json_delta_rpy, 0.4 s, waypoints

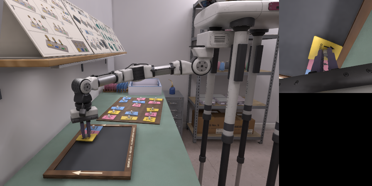R 818 292 40, -1 0 -100, 87 49 0, 12. Base. Camera 553 1024 410, 3 -97 -23, -100 -3 -1

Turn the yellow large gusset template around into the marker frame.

{"arm": {"position": {"x": 2.5, "y": -2.9, "z": -11.1}, "grip": 0.00}, "base": {"forward": -0.1, "left": -0.2, "turn_left": 0.0}}
